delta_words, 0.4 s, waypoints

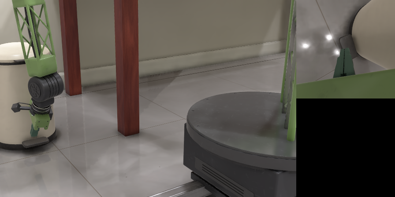R -425 607 1343, -35 89 30, -39 -43 81, 0. Base. Camera 685, 0 33 95, 100 0 0

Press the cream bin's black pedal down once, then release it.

R left 1 down 5 away 6 tipaway 0 B500500500
